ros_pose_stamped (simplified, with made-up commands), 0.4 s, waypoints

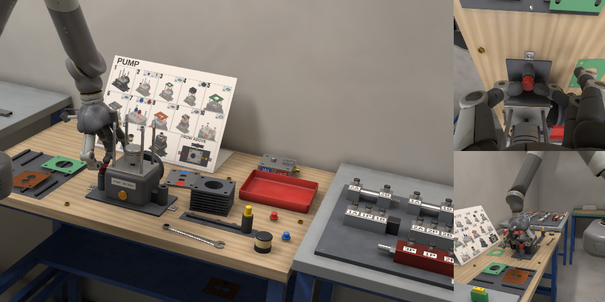R 525 -12 858, 4 -20 -98, 98 19 0, 17, tips 0 -24 159, 30 95 176, 0 17 160, -30 95 176. Base. Camera -695 -1052 1596, 81 44 -39, 51 -86 9
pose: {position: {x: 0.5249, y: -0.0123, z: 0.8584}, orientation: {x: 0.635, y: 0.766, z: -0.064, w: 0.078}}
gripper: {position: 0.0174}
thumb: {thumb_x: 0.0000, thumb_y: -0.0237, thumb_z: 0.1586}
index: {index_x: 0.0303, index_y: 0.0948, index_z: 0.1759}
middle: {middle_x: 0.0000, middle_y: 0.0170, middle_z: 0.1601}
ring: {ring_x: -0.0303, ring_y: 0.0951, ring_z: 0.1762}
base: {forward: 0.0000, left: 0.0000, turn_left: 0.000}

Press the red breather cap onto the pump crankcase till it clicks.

pose: {position: {x: 0.5249, y: -0.0123, z: 0.8563}, orientation: {x: 0.635, y: 0.766, z: -0.064, w: 0.078}}
gripper: {position: 0.0024}
thumb: {thumb_x: 0.0000, thumb_y: -0.0016, thumb_z: 0.1452}
index: {index_x: 0.0303, index_y: 0.0968, index_z: 0.1754}
middle: {middle_x: 0.0000, middle_y: -0.0150, middle_z: 0.1381}
ring: {ring_x: -0.0303, ring_y: 0.0971, ring_z: 0.1747}
